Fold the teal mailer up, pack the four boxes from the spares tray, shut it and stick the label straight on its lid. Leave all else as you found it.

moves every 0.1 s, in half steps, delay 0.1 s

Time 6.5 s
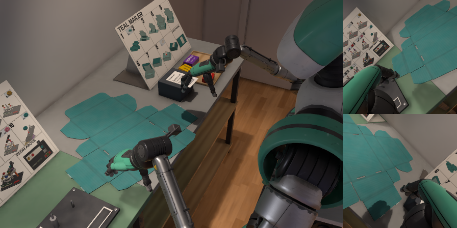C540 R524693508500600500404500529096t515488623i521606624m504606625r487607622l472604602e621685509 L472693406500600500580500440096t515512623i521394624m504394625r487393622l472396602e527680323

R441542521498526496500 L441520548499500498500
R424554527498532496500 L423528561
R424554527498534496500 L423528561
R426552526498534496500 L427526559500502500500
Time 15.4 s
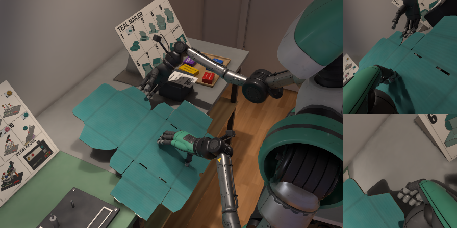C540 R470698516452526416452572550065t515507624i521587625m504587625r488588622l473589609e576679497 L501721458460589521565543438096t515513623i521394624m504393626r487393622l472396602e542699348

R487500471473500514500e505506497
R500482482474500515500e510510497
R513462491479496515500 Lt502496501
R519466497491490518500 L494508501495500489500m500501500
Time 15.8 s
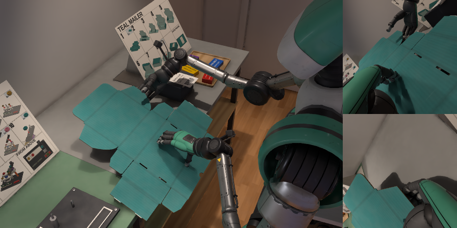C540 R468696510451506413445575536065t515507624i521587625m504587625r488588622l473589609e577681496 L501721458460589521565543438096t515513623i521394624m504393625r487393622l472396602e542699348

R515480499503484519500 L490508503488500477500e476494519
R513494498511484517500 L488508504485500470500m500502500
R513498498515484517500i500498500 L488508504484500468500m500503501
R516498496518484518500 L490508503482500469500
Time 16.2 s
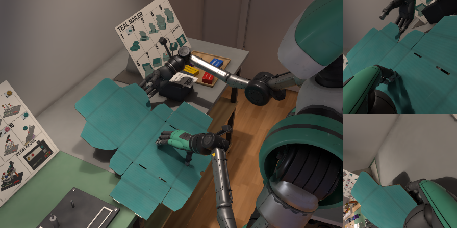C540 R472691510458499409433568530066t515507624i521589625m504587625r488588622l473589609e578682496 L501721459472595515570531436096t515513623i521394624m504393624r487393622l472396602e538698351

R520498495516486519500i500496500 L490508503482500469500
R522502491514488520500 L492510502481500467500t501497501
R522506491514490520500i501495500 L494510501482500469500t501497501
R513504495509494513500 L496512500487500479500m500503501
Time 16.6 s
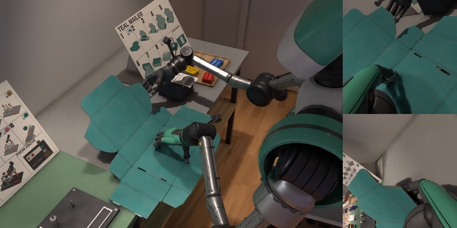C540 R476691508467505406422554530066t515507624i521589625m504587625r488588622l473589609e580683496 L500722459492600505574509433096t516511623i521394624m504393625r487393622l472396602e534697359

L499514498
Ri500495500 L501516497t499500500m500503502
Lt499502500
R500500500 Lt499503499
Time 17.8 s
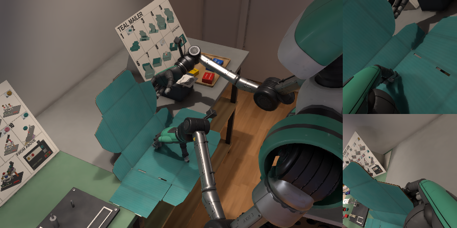C540 R487691504480521404411537527065t515507624i522587626m504587625r488588622l473589609e587688496 L500722459499600502574502433096t515513622i521394624m503394625r487393622l472396602e533697361

R546514475522476512500
R544514476522476512500i499497499
R538516478523478511500
R533520481523478511500
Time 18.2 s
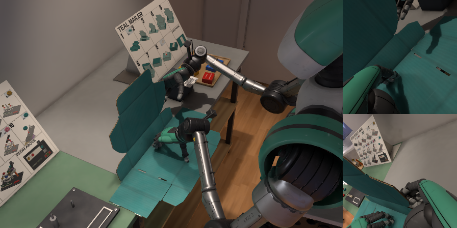C540 R497694499492535407405526518064t515507624i521586626m504587625r488588622l473589609e594691496 L500722459499600502574502433096t515513622i521394624m504394625r487393622l472396602e533697361

R529522483523478511500
R525520483521480510500
R514514488513488507500i499499500m500499500
R504506498
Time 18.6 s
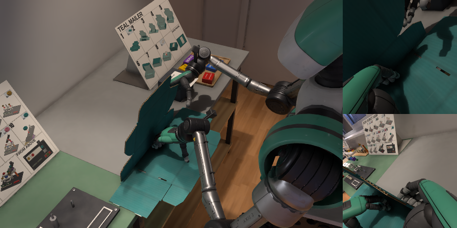C540 R504698495502550414402516507064t515507624i521585625m504587625r488588622l473589609e598692496 L500722459499600502574502433096t515513622i521394624m504394625r487393622l472396602e533697361

R488494508491506496500
R475484517481516489500i500500501
R467480519475522486500
R465480520473522487500
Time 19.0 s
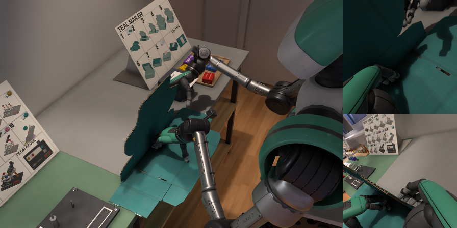C540 R503697496500547412402518509065t515507624i520586625m504587625r488588622l473589609e597692496 L500722459499600502574502433096t515513622i521394624m504394625r487393622l472396602e533697361

R460482523474522488500i501499500 Lm501501501
R454484525476524488500
R450486525476524488500
R448488526476524488500
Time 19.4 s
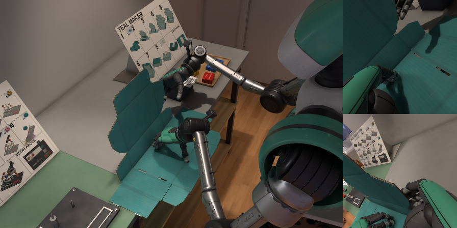C540 R494693500489530405407530520065t515507624i521587626m504587625r488588622l473589609e592690496 L500722459499600501574502433096t515513622i521394624m504394625r487393622l472396602e533697361

R450498525476522488500
R451508523475520486500
R451512523477520485500 Lm501501502
R452512520478520487500
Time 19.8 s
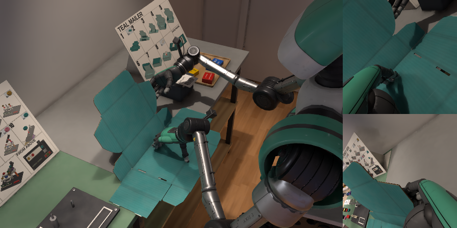C540 R484691505477515404414543527064t515507624i521586626m504587625r488588622l473589609e585686496 L500722459499600501574502433096t515513622i521394624m504394625r487393622l472396602e533697361

R469508514487514491500
Ri500501500
Lm501501501
hold
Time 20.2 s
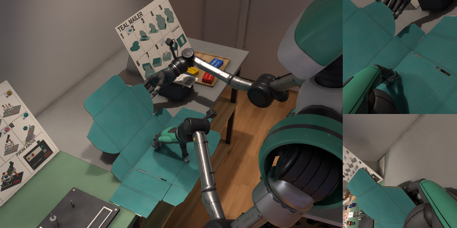C540 R477692508469506405419551530064t515507624i521586626m504587625r488588622l473589609e581684496 L500722459499600502574502433096t515513622i521394624m504394626r487393622l472396602e533697361

R498502501
hold
R501502515507502492500 L501502497
R506504538519506479500 L500476496
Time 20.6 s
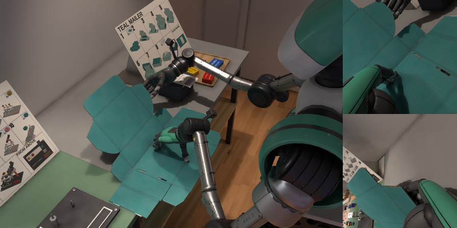C540 R477692508468507405420551531065t515507624i521587626m504587625r488588622l473589609e581684496 L500722459499600501574502433096t515513622i521394624m504393626r487393622l472396602e533697361

R510504555530508471500 L496462496495510494500
R513504556534506469500 L488468490498530496500m500500499
R514506540535494476500 L481488485499544498500m499499499
R515514517532478488500 L478496482502550499500
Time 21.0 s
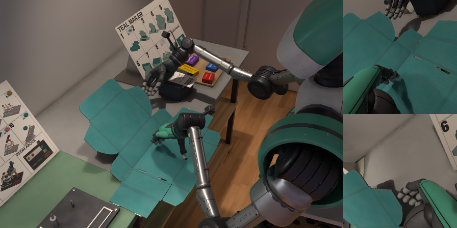C540 R479694519468532411432558545065t515507624i521587626m504587625r488588622l473589609e581679502 L498716458501600499565499424096t515513622i521394624m505395626r487393622l472396602e530695361

R517520503529464496500 L478496484502550499500
R517524498527458500500 L480496483502550499500
R517522498527458500500 L481494485501550502500
R519522497530458501500 L480496483501550502500
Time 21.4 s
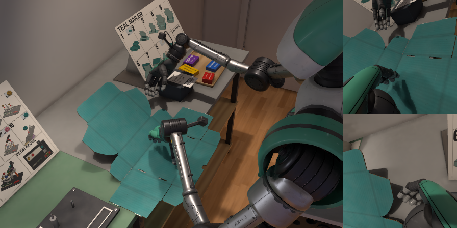C540 R483699519492551415423551538065t515507624i521587626m504587625r488588622l473589609e578673506 L494715454501600499534499406096t515513622i521394624m504394626r487393622l472396602e524691355

R520520495530458501500 L478498484502548499500
R520522495529458499500 L478502484502548499500
R517522494527460500500 L479504486502550499500
R517522494527460500500 L481504485502550499500
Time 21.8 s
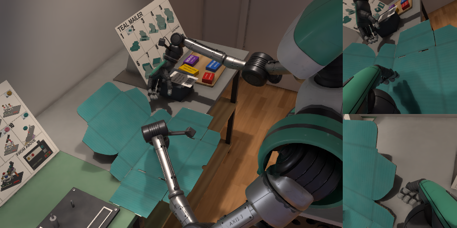C540 R488705519515568428413544523065t515507624i521587626m504587625r488588622l473589609e575669507 L490715451500600500499500400096t515513622i521394624m504394626r487393622l472396602e518686352

R519522493527458500500 L480504483500550500500
R519522493529458499500 L480504483501550502500
R515518495522468500500 L485510488501540502500
R510508497511484499500 L493522495500520500500
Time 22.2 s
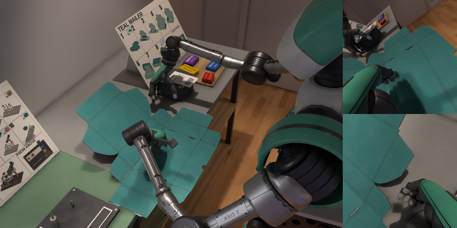C540 R492710519533580450409541506065t515507624i521587626m504587625r488588622l473589609e574667507 L486716448500600501464501407096t515513622i521394624m504394626r487393622l472396602e514682354

R504502500 L500530500
L503528501
L500526500
L499526498
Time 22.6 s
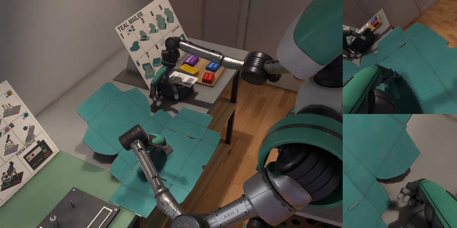C540 R493710519535581453409542503065t515507624i521587626m504587625r488588622l473589609e574667507 L486721448500600501459501409096t515513622i521394624m504394625r487393622l472396602e514682356

L501528497
L501526497t501499501
Lm499500501
hold
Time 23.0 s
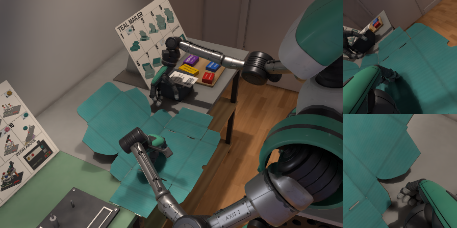C540 R493710518535581453409541503065t515507624i521587626m504587625r488588622l473589609e574667507 L486722448500600503459503409096t514514622i521394624m505394624r487393622l472396602e515683355

Lt501497501
Lm498499502
Lt501496501
R495502503
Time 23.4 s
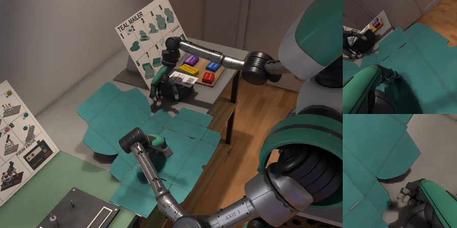C540 R493710518535581453409542504065t515507624i521587626m504587625r488588622l473589609e574667507 L486722448500600503459503409096t514514622i521394624m505394624r487393622l472396602e514683355

Lt502495502
hold
Lm497499502
Lt502495502
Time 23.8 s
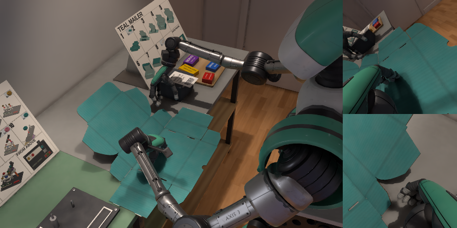C540 R493710518535581453409541503065t515507624i521587626m504587625r488588622l473589609e574667507 L486722448500600503459503409096t515514623i521394624m505394625r487393622l472396602e514683355

R499504498501500497500 Lt502495502
R502520481499500485500
R508532462500500473500 Lt502495502
R521512458501500479500
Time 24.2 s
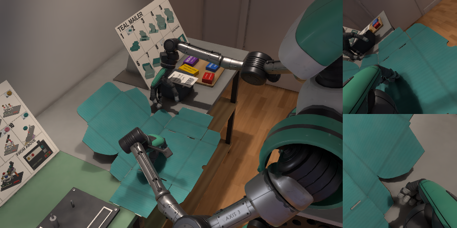C540 R494713516540578453412547503065t515507624i521587626m504587625r488588622l473589609e573667506 L486722448500600504459503409096t515513623i521394624m504394625r487393622l472396602e514683355

R536478460504502496500
R541462461507506510500 Lt502495502
R533462454509510522500i500499500
R519470450509510531500 Lm497499501
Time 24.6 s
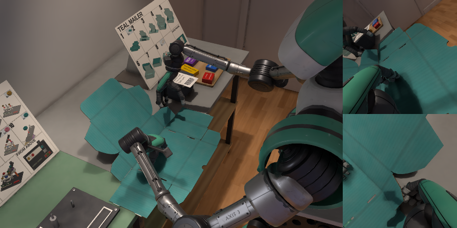C540 R501709507539580455413548509065t515507624i521588625m504587625r488588622l473589609e580675506 L486722448500600504459503409096t515512623i521394624m504394626r487393622l472396602e514683355

R511480450508510534500i500498500
R502490452508512534500
R494500449506512535500i501498500
R485508443508514534500 Lt502495502
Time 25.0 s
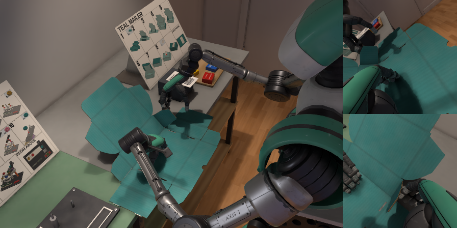C540 R502705497514590460405524519065t515507624i520587625m504587625r488587622l473589609e596685505 L486722448500600504459503409096t515512623i521394624m504394625r487393622l472396602e514683355

R475516441510520529500
R468524442509528522500
R463530449510532515500
R461534459507528510500i500501500
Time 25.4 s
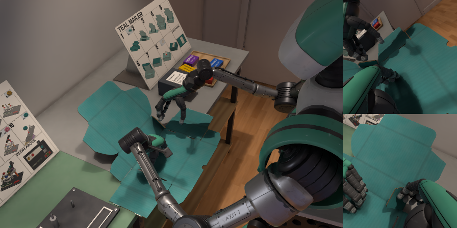C540 R497708485490593466407504536064t515507624i521585625m504587625r488587622l473589609e604693497 L486722448500600504459503409096t515512623i521394624m504394625r487393622l472396602e514683355

R461538475504516504500
R468534489i500502500
R482520500
R504496507499496498500 Lt502495501
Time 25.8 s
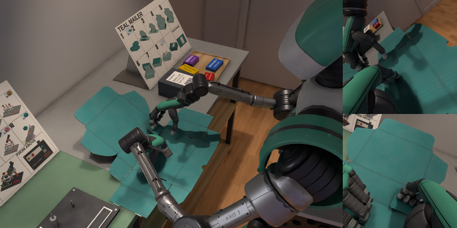C540 R490714480484594470411500545064t515507624i521586625m504586625r488587622l473589609e601696491 L486722448500600504459503409096t515512623i521394624m504394625r487393622l472396602e514683355

R530472523496488497500m500501500
R543460536493480495500 Lt502496501
R540466543492472493500 Lt502497501
R528478546491472487500 Lt501500500
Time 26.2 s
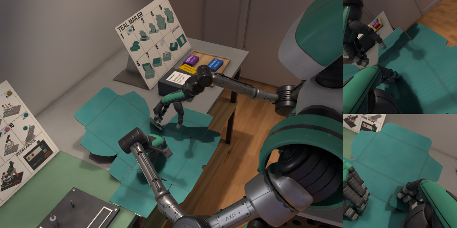C540 R496709485489593466407503536065t515507624i521587625m504587625r488587622l473589609e604694495 L486722448500600504459504409096t515511622i521394624m504394625r487393622l472396602e514683355

R520486553491476478500 Lt501502499m497499500
R513490556490482471500 Lt501503498
R507490557491486469500 Lt501504498
R499492556491488469500 Lt501504499
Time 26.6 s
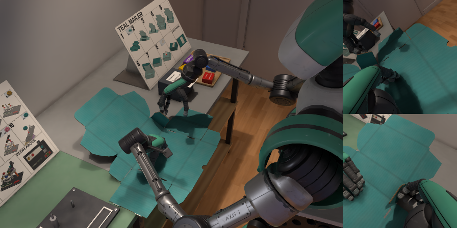C540 R501705495509591460404519520065t515507624i521587625m504587625r488587622l473589609e600688503 L486722448500600504459504409096t515514621i521394624m504394624r487393622l472396602e515683355

R490494555493490468500
R486496543493492472500 Lm497498502
R488498522
Lm497497502
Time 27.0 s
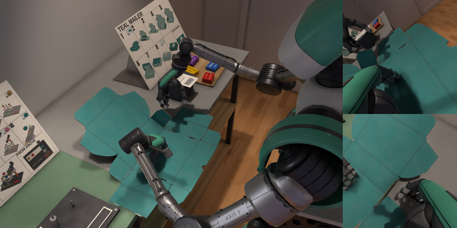C540 R501704504531585456409539512065t515507624i521587625m504587625r488587622l473589609e588679507 L486722448500600504459504409096t515516621i521394624m504395625r487393622l472396602e515683355

hold
hold
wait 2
R497504504 Lt500499500m498497501
hold
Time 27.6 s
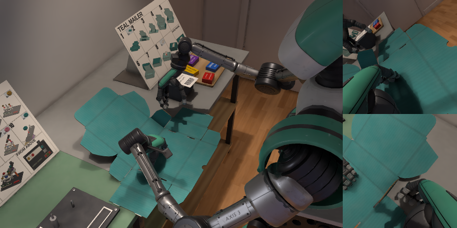C540 R501704504530585456409539512065t515507624i521587625m504587625r488587622l473589609e587678507 L486722448501600505459504409096t515516620i521394624m504394625r487393622l472396602e515683355

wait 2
R467492523498498492500t500503500i500498500m500498500r500498500 Lt499500500
R436480546496496484500t500509500i500492500m500492500r500492500l500494500 Lt499501500
R445476532502494490500t500512500i500488500m500488500r500488500l500490500 Lm498497501
R488488495514496506500t500505500i500498500m500499500r500495500l500494500 Lt499500500
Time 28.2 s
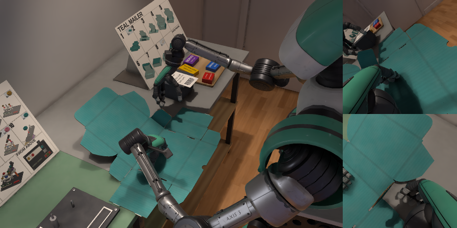C540 R495702508535582456411544510060t515510624i521585625m504585625r488585622l473588610e578672507 L486722448500600504459504409096t515516620i521394624m504394625r487393622l472396602e515683355

R524498468524496521500t501517498i499492499m500497499r500495500l499495499 Lt499499500
R540502455529498526500t500502500i500496500m500496500r500497500l500499500 Lm497497501
R543504452527498527500t500501500i500495500m500495500l500497500
R541506448527496527500m500496500l500498500
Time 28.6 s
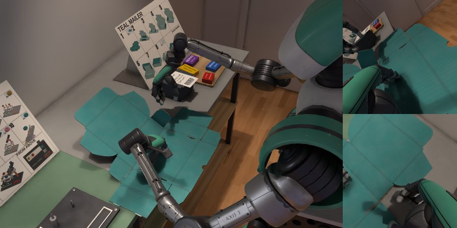C540 R497700504527591469406532514037t516524623i521575625m504578625r488577622l472579609e585677508 L486722448500600504459504409096t515516620i521394624m504394625r487393622l472396602e515683355

R542504450527496527500m500499500 Lt500501500
R544504449527496527500
R542508445526498525500
R541512439523500524500 Lt499500500
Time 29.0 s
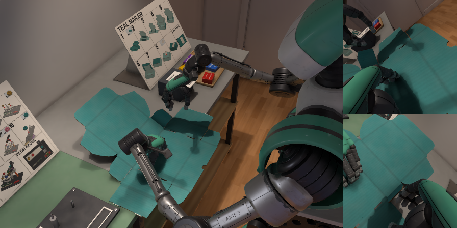C540 R505701495508599489402510517040t515519624i521574625m504575625r488575622l472577609e602684508 L486722448501600505459504409096t515517620i521394624m504394625r487393622l472396602e515683355

R537520427516508519500 Lt500499500
R535530410509520513500
R534536402504524512500
R534534404505522515500e525534452
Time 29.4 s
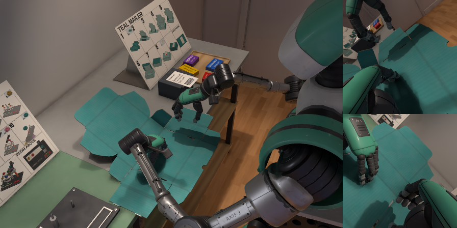C540 R513704480493600502403493524040t515519624i521574625m504575625r488575622l472577609e614690503 L486722448501600505459504409096t515517620i521394624m504394625r487393622l472396602e515683355

R536530417511518521500e536524460
R539524426516512528500
R543520434520506530500
R545522435523504531500 Lm497497501
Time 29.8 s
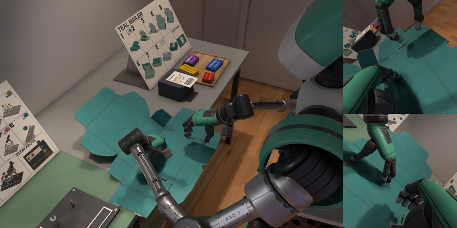C540 R521710462479597511409476535040t515519624i521574625m504575625r488575622l472577609e621695494 L486722448501600505459504409096t515516620i521394624m504393625r487393622l472396602e515683355

R533516450517504525500
hold
R499504498
hold
